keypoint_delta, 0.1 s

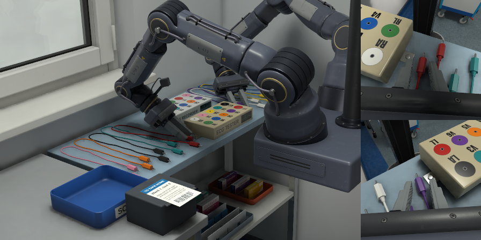R 178 691 1867, 31 56 -77, -93 0 -37, 29. L -10 691 1642, 73 62 -30, -38 0 -92, 27. Base. Camera 707, -1 36 93, 100 3 0

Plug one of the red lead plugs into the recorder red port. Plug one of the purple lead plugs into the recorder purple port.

R499500500501500500501500499 L500499500 B500500500
